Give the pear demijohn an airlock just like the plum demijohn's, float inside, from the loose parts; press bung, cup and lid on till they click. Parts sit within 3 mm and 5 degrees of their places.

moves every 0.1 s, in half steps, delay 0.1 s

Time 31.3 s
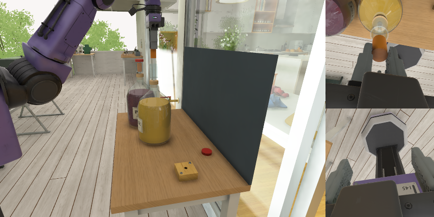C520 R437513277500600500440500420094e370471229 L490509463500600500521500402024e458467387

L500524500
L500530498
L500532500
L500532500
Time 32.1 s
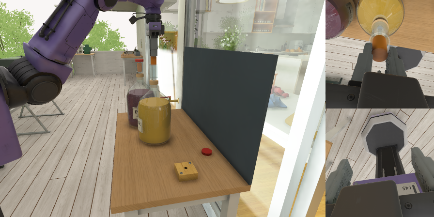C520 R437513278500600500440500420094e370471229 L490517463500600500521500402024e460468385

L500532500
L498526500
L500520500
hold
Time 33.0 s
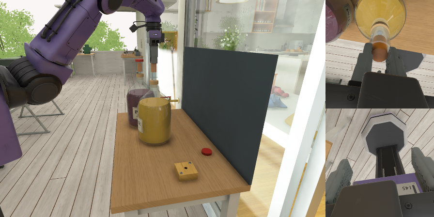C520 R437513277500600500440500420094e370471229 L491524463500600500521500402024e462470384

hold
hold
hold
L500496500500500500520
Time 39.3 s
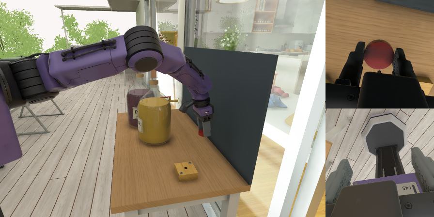C520 R437513277500600500440500420094e370471229 L546593431517598503520500402045e487504370

L442366532e466422492
L442368532
L440368534
L440368534
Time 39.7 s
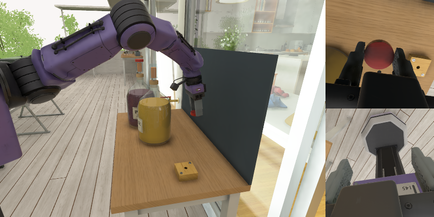C520 R437513277500600500440500420094e370471229 L536571436517598504521500402045e482491369

L438370534e458440504
L436370534e458446506
L434372536e458450508
L434372536e456450514
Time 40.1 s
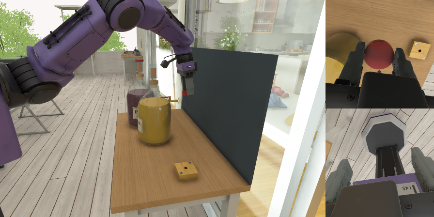C520 R437513277500600500440500420094e370471229 L527550442517598503521500402045e475480369

L432374538e454452518
L430374540e452454524
L426378542e450458528
L416390548e450460532
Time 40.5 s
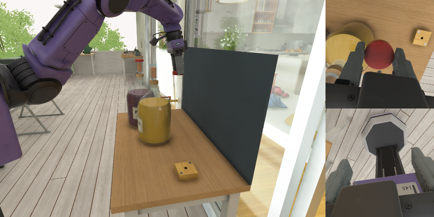C520 R437513277500600500440500420094e370471229 L516530447517598503521500402045e467472372

L408406552e450466534
L400432554e456472534
L402458554e462478532
L414478548e472486526
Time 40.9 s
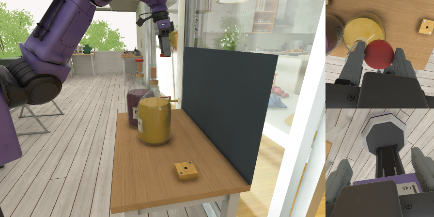C520 R437513277500600500440500420094e370471229 L502514455517598503521500402045e459466377

L432492538
L458498524
hold
hold
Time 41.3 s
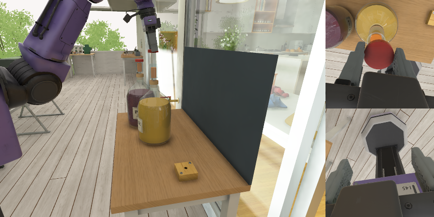C520 R437513278500600500440500420094e370471229 L490511462517599503521500402045e455464381

hold
hold
L502516500
L506530502
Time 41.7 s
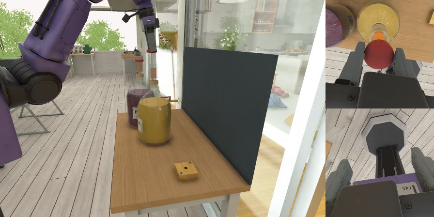C520 R437513277500600500440500420094e370471229 L489511463517599503521500402045e455464381

L510546502
L512552502
L510550502
L504544500
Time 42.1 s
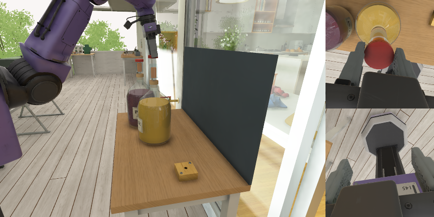C520 R437513278500600500440500420094e370471229 L491518463517599503521500402045e457465381

L502534500
L500528500e514508496
L500524500
L500524500
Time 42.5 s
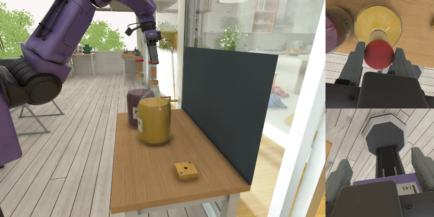C520 R437513277500600500440500420094e370471229 L491524463517599503521500402045e459466381

L500522500
L500522500
L500524500
L500524500
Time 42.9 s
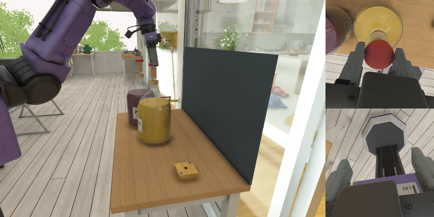C520 R436513277500600500440500420094e370471229 L491525463517598504521500402045e460467380

L500512500
L502500502
L502498502
hold
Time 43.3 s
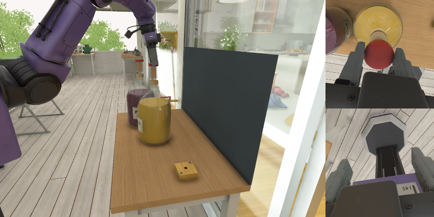C520 R437513277500600500440500420094e370471229 L491525463517598504521500402045e460467380

L500496500
hold
hold
L500496500500500500529
hold
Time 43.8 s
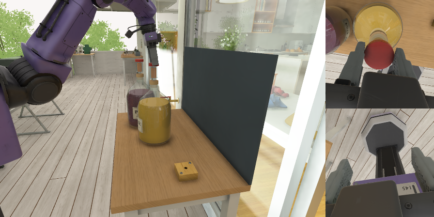C520 R437513278500600500440500420094e370471229 L491525463517599503521500402045e460467380

hold
hold
L500498500500500500520
L500484500
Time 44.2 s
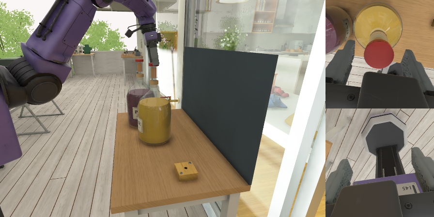C520 R437513277500600500440500420094e370471229 L491525463517599503521500402074e459467381

L498464498
L494442494e486490494
L488432486
L476436470
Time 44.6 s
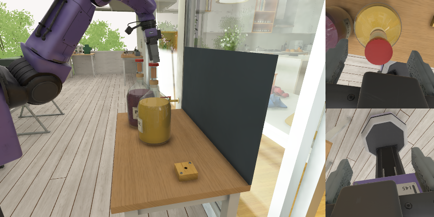C520 R437513278500600500440500420094e370471229 L491521463517599503521500402094e458466380

L464446452
L446460430e472476426
L436466416e468478410
L432474410e468484406
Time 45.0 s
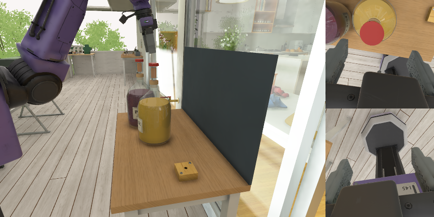C520 R437513278500600500440500420094e370471229 L486511457517598504521500402094e454462374

L436478416e466488412
L448484432e470494430
L460488448e476496448
L476492468
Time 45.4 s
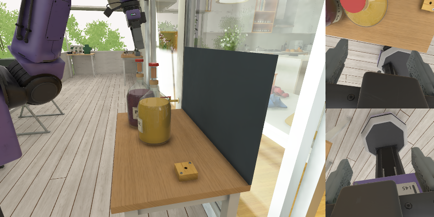C520 R437513277500600500440500420094e370471229 L476507443517598504521500402094e449460359

L488496484
hold
hold
hold
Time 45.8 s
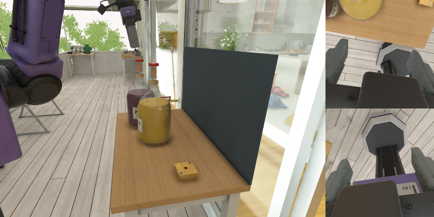C520 R437513277500600500440500420094e370471229 L473506439517599504521500402094e447460355

hold
hold
hold
hold
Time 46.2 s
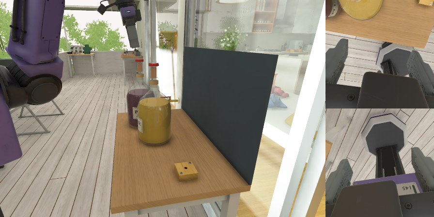C520 R437513277500600500440500420094e370471229 L473506439517599503521500402094e447460355

hold
hold
hold
hold
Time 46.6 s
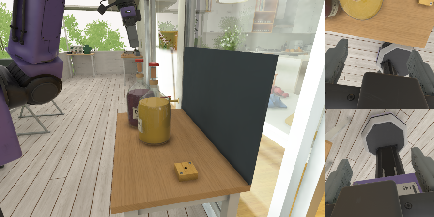C520 R437513277500600500440500420094e370471229 L473506439517599503521500402094e447460355

done
